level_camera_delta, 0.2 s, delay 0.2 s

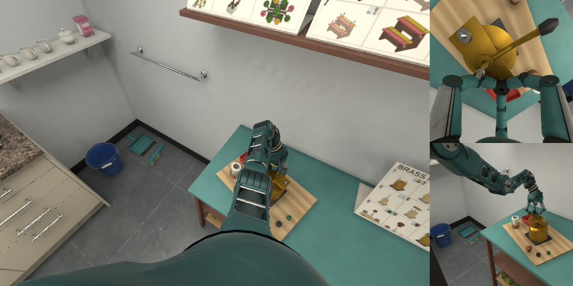R 249 747 441, 0 100 0, -92 0 39, 22, tips 0 -19 135, 16 9 135, -17 10 135. Base. Camera 918, 0 79 62, 100 0 0

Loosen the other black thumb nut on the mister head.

R499499499499400501485t500502499i496498497m505497498 B500500500
